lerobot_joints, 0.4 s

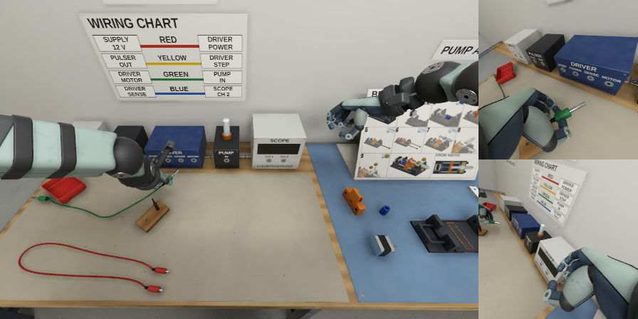R joints 147 47 36 86 29 -46 -45, 541 -239 250, -19 40 -90, 90 43 0, 11, tips 14 23 90, 15 56 91, 5 37 63, -9 34 55. L joints 142 24 27 119 43 6 64, 518 208 85, 27 -43 -86, -46 -84 28, 4, tips 15 -27 90, 15 -49 91, 5 -37 53, -9 -36 47. Torso joints 636. Base. Head 0 45. Camera 136 -3 569, 70 0 -71, 0 -100 0
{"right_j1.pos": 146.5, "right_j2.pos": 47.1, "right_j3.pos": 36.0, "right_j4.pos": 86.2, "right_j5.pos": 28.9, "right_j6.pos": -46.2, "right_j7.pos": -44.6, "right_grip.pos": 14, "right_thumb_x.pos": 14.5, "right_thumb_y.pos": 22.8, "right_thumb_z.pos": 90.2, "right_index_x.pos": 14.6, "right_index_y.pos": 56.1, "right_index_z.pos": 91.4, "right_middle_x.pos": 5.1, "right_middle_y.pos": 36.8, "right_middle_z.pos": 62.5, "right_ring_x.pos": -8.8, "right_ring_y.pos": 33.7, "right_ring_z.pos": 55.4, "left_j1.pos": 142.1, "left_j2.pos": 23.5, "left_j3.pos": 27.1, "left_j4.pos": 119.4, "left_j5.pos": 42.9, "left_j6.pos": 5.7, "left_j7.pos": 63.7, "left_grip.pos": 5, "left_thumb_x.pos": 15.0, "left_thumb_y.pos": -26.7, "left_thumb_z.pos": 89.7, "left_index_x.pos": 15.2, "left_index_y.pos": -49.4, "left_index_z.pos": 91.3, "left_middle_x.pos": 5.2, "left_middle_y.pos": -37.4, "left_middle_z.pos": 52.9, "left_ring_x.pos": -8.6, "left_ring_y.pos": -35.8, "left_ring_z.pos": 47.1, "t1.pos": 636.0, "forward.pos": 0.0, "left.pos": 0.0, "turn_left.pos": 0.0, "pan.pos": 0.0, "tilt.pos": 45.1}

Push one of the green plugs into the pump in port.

{"right_j1.pos": 146.5, "right_j2.pos": 47.0, "right_j3.pos": 36.1, "right_j4.pos": 86.3, "right_j5.pos": 28.9, "right_j6.pos": -46.1, "right_j7.pos": -44.5, "right_grip.pos": 14, "right_thumb_x.pos": 14.3, "right_thumb_y.pos": 22.3, "right_thumb_z.pos": 90.3, "right_index_x.pos": 14.3, "right_index_y.pos": 55.3, "right_index_z.pos": 91.3, "right_middle_x.pos": 5.7, "right_middle_y.pos": 36.9, "right_middle_z.pos": 62.3, "right_ring_x.pos": -8.6, "right_ring_y.pos": 33.7, "right_ring_z.pos": 55.8, "left_j1.pos": 142.2, "left_j2.pos": 23.7, "left_j3.pos": 26.9, "left_j4.pos": 119.4, "left_j5.pos": 42.8, "left_j6.pos": 5.7, "left_j7.pos": 63.5, "left_grip.pos": 0, "left_thumb_x.pos": 15.5, "left_thumb_y.pos": -33.3, "left_thumb_z.pos": 86.9, "left_index_x.pos": 16.9, "left_index_y.pos": -44.0, "left_index_z.pos": 88.9, "left_middle_x.pos": 5.2, "left_middle_y.pos": -37.5, "left_middle_z.pos": 52.8, "left_ring_x.pos": -8.6, "left_ring_y.pos": -35.1, "left_ring_z.pos": 47.3, "t1.pos": 636.0, "forward.pos": -7.9, "left.pos": -95.1, "turn_left.pos": -0.1, "pan.pos": 0.0, "tilt.pos": 45.1}
